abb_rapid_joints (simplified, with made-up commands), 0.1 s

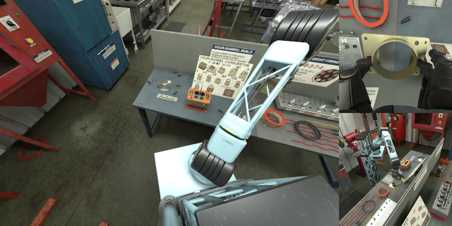R joints 47 42 -21 75 16 65 -130, 470 -683 1025, 1 0 -100, 49 87 0, 111, tips 0 -70 176, 30 94 176, 0 65 178, -30 102 174. Torso joints 476. Base. Camera 8 187 1614, 54 -12 -83, -22 -98 0
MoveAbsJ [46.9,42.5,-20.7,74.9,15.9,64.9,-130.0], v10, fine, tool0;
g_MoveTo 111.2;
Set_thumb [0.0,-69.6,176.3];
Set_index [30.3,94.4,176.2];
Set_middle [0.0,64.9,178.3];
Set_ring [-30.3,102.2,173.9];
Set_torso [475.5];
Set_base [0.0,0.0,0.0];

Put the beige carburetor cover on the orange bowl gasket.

MoveAbsJ [42.6,37.3,-21.6,82.3,15.0,63.2,-127.6], v400, fine, tool0;
g_MoveTo 96.0;
Set_thumb [0.0,-47.9,177.0];
Set_index [30.3,94.3,176.2];
Set_middle [0.0,31.6,176.4];
Set_ring [-30.3,108.6,169.3];
Set_base [0.2,0.0,0.0];
